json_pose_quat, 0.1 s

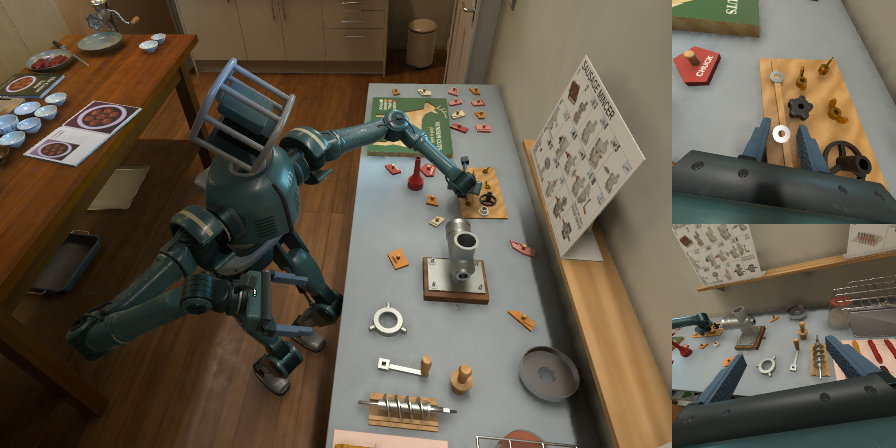R 431 -240 371, 66 64 -40, 70 -72 0, 110. L 420 649 28, -19 68 -71, 96 27 0, 37. Base. Camera 806 -557 1118, -45 52 -73, 79 61 -5
{"right": {"position": [0.431, -0.240, 0.371], "rotation": [0.207, -0.776, -0.315, -0.506], "gripper": 0.110}, "left": {"position": [0.420, 0.649, 0.028], "rotation": [0.305, -0.557, -0.738, -0.230], "gripper": 0.037}, "base": [0.000, 0.000, 0.000]}

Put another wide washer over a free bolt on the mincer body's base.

{"right": {"position": [0.432, -0.240, 0.371]}, "left": {"rotation": [0.306, -0.554, -0.740, -0.229], "gripper": 0.020}}
